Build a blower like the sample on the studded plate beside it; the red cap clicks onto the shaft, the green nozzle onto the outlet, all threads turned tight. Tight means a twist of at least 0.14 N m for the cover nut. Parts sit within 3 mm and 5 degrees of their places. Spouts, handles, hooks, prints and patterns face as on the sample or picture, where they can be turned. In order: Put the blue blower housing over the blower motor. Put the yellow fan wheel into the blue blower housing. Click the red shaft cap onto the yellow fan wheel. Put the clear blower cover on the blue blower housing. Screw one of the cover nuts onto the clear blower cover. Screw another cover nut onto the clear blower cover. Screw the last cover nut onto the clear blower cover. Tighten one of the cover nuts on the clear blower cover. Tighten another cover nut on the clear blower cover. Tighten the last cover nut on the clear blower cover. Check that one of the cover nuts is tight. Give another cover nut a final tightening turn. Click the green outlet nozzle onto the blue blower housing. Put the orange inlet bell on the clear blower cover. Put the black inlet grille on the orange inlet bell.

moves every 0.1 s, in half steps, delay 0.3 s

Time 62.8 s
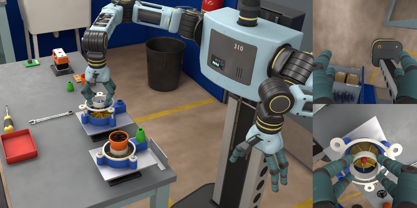C532 R454670526500600500400500505037t519474630i519527631m481527631r481473631e470612600 L570658426500600500436500577112t519566631i519434631m481434631r481566631e645614433

hold
hold
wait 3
R502500499
hold
R503498501
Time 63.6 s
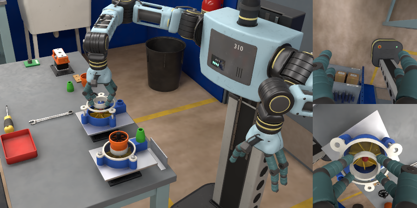C532 R455672527500600500400500505037t519474630i519527631m481527631r481473631e471613602 L570658426500600500436500577112t519566631i519434631m481434631r481566631e645614433

Re500494500
hold
hold
R501500502
R501500502501498502500
R500502500501494502500
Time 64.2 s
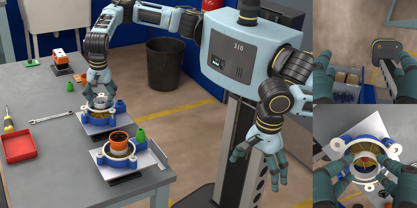C532 R455672527500600500400500505037t519474630i519527631m481527631r481473631e471612601 L569658426500600500436500577112t519566631i519434631m481434631r481566631e645614433

R501506502
R501508502
R501512502
R501512502
R501512502
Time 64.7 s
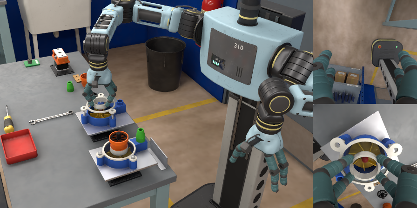C532 R455673527500600501400499503037t519474630i519527631m481527631r481473631e470612601 L570658426500600500436500577112t519566631i519434631m481434631r481566631e645613433

R501512502
R503512501
R503512501
R503512501
R501512502
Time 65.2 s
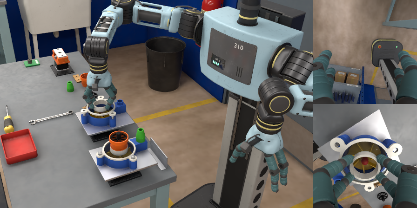C532 R454676527499600501400499502037t519474630i519527631m481527631r481473631e470613601 L570658426500600500436500577112t519566631i519434631m481434631r481566631e645613433

R501512502
R501512502
hold
R501504502
hold
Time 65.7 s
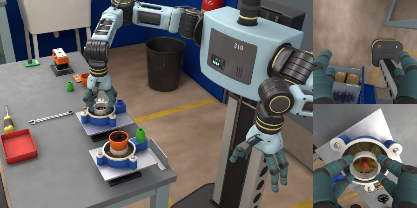C532 R455679527500600501400500502037t519474630i519527631m481527631r481473631e470614601 L570658426500600500436500577112t519566631i519434631m481434631r481566631e645613433

hold
Rt500507499i500488497m500487497r500512497
R501500502t500501500i500501500m500501500r500500501
Rt500498500i500502500m500502500r500498500
Rt500496500i500504500m500504500r500496500
R501500502t500493500i500506500m500506500r500493500
Rt500492500i500507500m500506500r500493500
Rt499493500i500504500m500504500r500493500
Rt499497500r500495500
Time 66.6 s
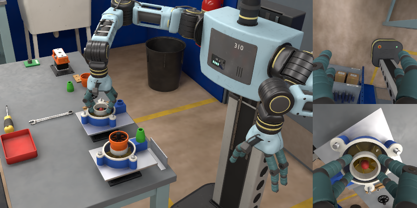C532 R455679527499600501400499502044t519470631i519531631m481531631r481470631e470615601 L570658426500600500436500577112t519566631i519434631m481434631r481566631e645613433

Rt500500501r500498500
Rr500501500
R501492502t500505500i500495500m500495500r500505500
R501482502
R497468512t500505500r500505500
R488458532t500502500i500497500m500497500
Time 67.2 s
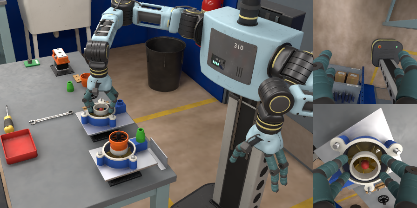C532 R455679527500600501400499502056t519463631i519535631m481535631r481463631e470615601 L570658426500600500436500577112t519566631i519434631m481434631r481566631e645613433

R479458554504512500500t500507499i500489498m500489498r500511498
R471466571515532500500t500503499i500495499m500495499r500505499
R467478575524554495500t500499500i500502500m500502500r500500501e505488511
R468490573530572493500t500497501i500505501m500505501r500496501
R470496567530584488500t500498501r500497501
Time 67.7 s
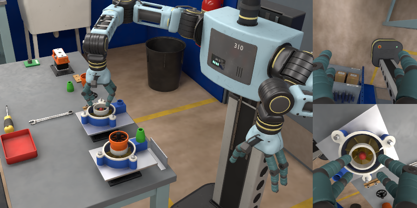C532 R453673531499600501400499504042t518470631i519528631m481529631r481470631e471614605 L570658426500600500436500577112t519566631i519434631m481434631r481566631e645614433

R471498565529590486500
R471502565527592483500
R470508569526590479500
R467524575521578479500
R464548583516558482500
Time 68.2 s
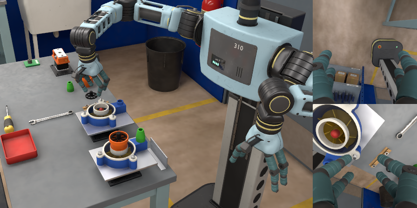C532 R446670546511598517414501552044t518470631i519530631m481530631r481470631e472613606 L569658426500600500436500577112t519566631i519434631m481434631r481566631e645614433

R468572577509534487500e500520504
R478588557506516493500
R488586532
R498574514
R500554504
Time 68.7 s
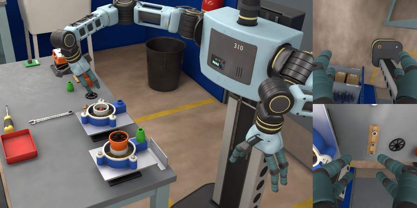C532 R439677561535592519451501587044t518470631i519530631m481530631r481470631e472616607 L569658426500600500436500577112t519566631i519434631m481434631r481566631e645614433

R501534502
R501518502
R503508501
hold
hold
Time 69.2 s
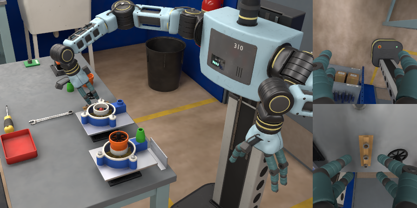C532 R438692565537591519454500589044t518470631i519530631m481530631r481470631e471620605 L569658426500600500436500577112t519566631i519434631m481434631r481566631e645614433

hold
Rt500511500i500489500m500489500r500511500
Rt500505499i500494499m500494499r500507499
Rt500504500i500497500m500497500r500504500
Rt500505500i500496500m500495500r500505500
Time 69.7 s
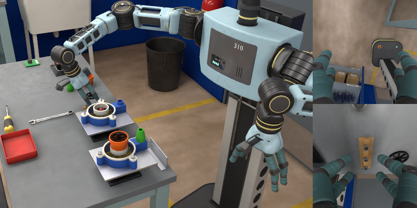C532 R438693565536591519453500588043t518470631i519529631m481529631r481470631e471620605 L569658426500600500436500577112t519566631i519434631m481434631r481566631e645614433

Rt500505500m500496500r500504500
Ri500496500m500496500
Rt500506498i500492498m500492498r500509497
Rt500501500i500500501m500500501r500501500
R501504502i500500501m500500501
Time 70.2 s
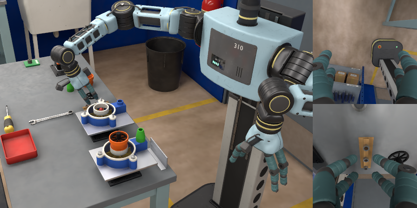C532 R438693565536591519453500588025t518480631i519521631m481521631r481480631e471620605 L569658426500600500436500577112t519566631i519434631m481434631r481566631e645614433

R500514504t500498501m500502501
R500524504
R500532504
R501532502
R501524502
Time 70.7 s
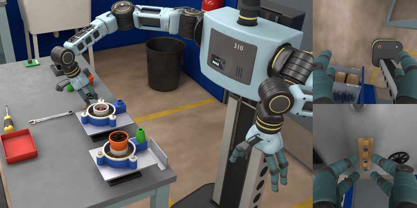C532 R438694566536591519453500589021t518482631i519519631m481519631r481482631e471621605 L569658426500600500436500577112t519566631i519434631m481434631r481566631e645614433

R501514502
hold
hold
hold
Rt500505500i500494500m500495500r500505500
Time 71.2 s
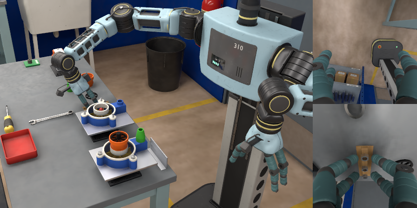C532 R437700566536591519453500588022t518481631i519519631m481519631r481481631e471623604 L569658426500600500436500577112t519566631i519434631m481434631r481566631e645614433

hold
Rt500505500i500494500m500495500r500505500
Rt500505500i500494500m500495500r500505500
Rt500505500i500494500m500495500r500505500
Rt500500499i500499499m500495500r500505500
R503500501t500499499m500495500r500505500
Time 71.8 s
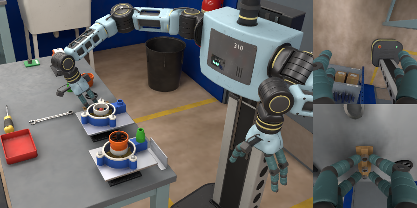C532 R437700566536591519453500588011t518486631i519514632m481514631r481486631e471623604 L569658426500600500436500577112t519566631i519434631m481434631r481566631e645614433

Rm500495500r500505500
Rt500501500i500497499m500499500r500501500
Rt500505498i500491497m500494497r500505497
Rt500509497i500486495m500489494r500511494
Rt500512495i500483493m500485492r500514492
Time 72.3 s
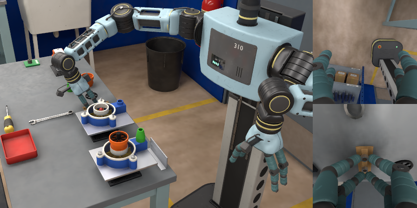C532 R437700566536591519453500588011t518486631i519513631m481507631r481493631e471623604 L569658426500600500436500577112t519566631i519434631m481434631r481566631e645614433

hold
hold
R503484501t500510496
R503470501500498500500
R502452499500488500500
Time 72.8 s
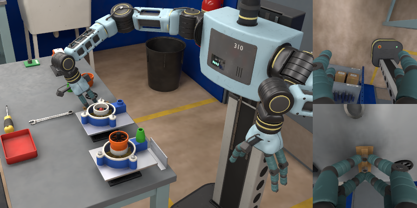C532 R437700566536591519453500588008t518488630i519512631m481506630r481495630e471623604 L569658426500600500436500577112t519566631i519434631m481434631r481566631e645614433

R502444499500474500500
R502444499500450500500e500476500 Le497500499
R504450500500428500500e499478498
R504456498500410500500e502474499
R506460499500402500500
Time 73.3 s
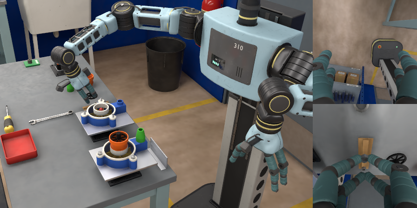C532 R437692566534591522445500584008t518488630i519512631m481506630r481495630e471621605 L569658426500600500436500577112t519566631i519434631m481434631r481566631e645614433

R504462500500398500500
R506466499502398499500
R506468499502398499500
R506470499502398499500
R507470497500396500500
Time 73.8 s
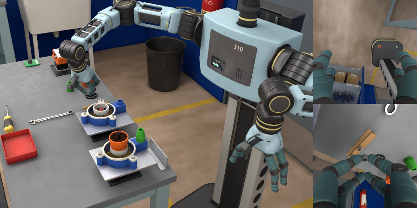C532 R437683566512592538405500532008t518488630i519512631m481506630r481495630e472616607 L569658426500600500436500577112t519566631i519434631m481434631r481566631e645614433

R509472496500396500500e521496545
R509472496500396500500e524500546
R511474495502398499500e528502551
R512476492502398499500
R511478490500398500500
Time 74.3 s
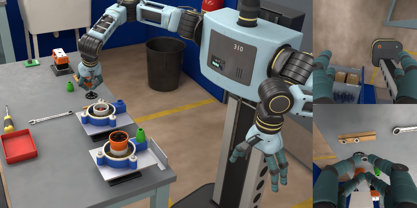C532 R438677565482591536409499458008t518488630i519512631m481506630r481495630e475615614 L569658426500600500436500577112t519566631i519434631m481434631r481566631e645614433

R513480490500398500500
R513480490500398500500
R515482489500396500500
R514484487500396500500
R513488485500396500500
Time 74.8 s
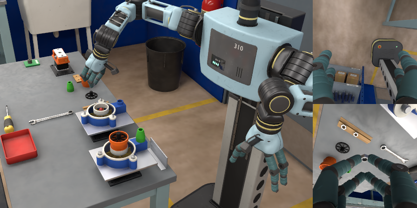C532 R440673562462591515463500407008t518488630i519512631m481506630r481495630e482618626 L570658426500600500436500577112t519566631i519434631m481434631r481566631e645614433

R513490485500396500500
R512492483500396500500
R514492482500396500500e526516519
R513492481500396500500e517518512
R515494480498396501500e507512506
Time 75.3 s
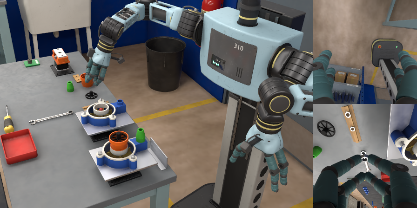C532 R442670559463592485537500407008t518488630i519512631m481506630r481495630e492623636 L570658426500600500436500577112t519566631i519434631m481434631r481566631e645614433

R514496478498396501500
R514498478498396501500
R513498476498396501500
R514498474498396501500
R517500470498396501500
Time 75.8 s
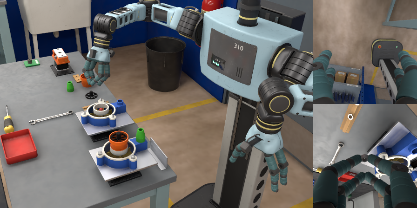C532 R445669554484592464591499458008t518488630i519512631m481506630r481495630e495625639 L569658426500600500436500577112t519566631i519434631m481434631r481566631e645614433

R520500467498398501500
R522500463498408501500
R525504460498422501500
R529510458498448501500
R530518460
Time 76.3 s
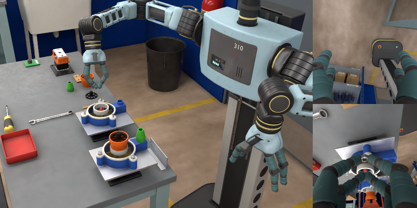C532 R449669547513591462595499531008t518488630i519512631m481506630r481495630e488620632 L569658426500600500436500577112t519566631i519434631m481434631r481566631e645614433

R522518472
R512516488
R505510497
hold
hold
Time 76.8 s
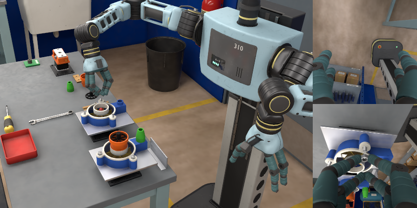C532 R454672539524591467582500557008t518488630i519512631m481506630r481495630e481617624 L569658426500600500436500577112t519566631i519434631m481434631r481566631e645614433

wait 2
R501500502501500502500
R501502502504500503500
R499504503
R501506502
R501508502
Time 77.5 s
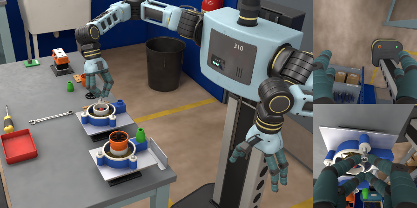C532 R454673539523591467582500557008t518488630i519512631m481506630r481495630e481617624 L569658426500600500436500577112t519566631i519434631m481434631r481566631e645614433

R502510504
R502510504
R501510502
R503510501
R503510501
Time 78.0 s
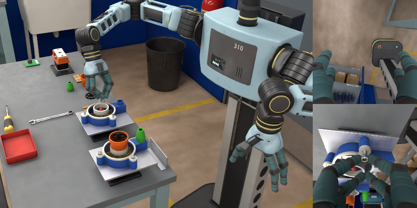C532 R454675539523592468582500557008t518488630i519512631m481506630r481495630e480617623 L569658426500600500436500577112t519566631i519434631m481434631r481566631e645614433

R503508501e500492496
hold
hold
hold
hold
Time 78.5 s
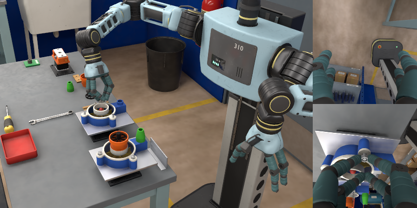C532 R454677539523592468582500557008t518488630i519512631m481506630r481495630e480617623 L570658426500600500436500577112t519566631i519434631m481434631r481566631e645614433

hold
R496498502500532500500
R494498501500568500500
R491498500501604502500
R489498501501626502500i500482492
R488498503498638501500
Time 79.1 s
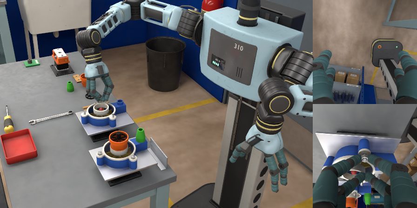C532 R454677539520592466587500550008t518488630i519512631m481506630r481495630e481617623 L570658426500600500436500577112t519566631i519434631m481434631r481566631e645614433

R489498505498644501500
R490498507498646501500
R491498509498646501500
R493498512498646501500
R493498514499646503500e456470439
